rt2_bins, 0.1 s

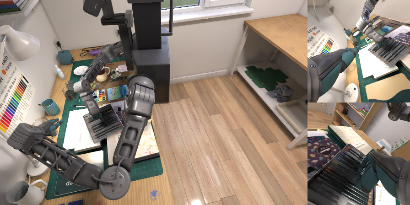R 348 85 822, 0 1 -100, -53 85 1, 0, tips 18 36 106, 20 54 108, 7 45 62, -10 43 56. L 450 332 991, -1 0 -100, -35 94 0, 30, tips 56 -104 74, 27 -143 97, 4 -154 102, -18 -145 98. Base. Camera -42 733 1678, 4 -67 -75, -100 -1 -5

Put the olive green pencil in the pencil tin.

0 127 127 126 128 128 128 255 128 128 128 128 128 128 128 128 128 128 128 128 128 128 128 128 128 128 176 128 128 128 128 128 128 128 128 128 128 128 128 128 128 128
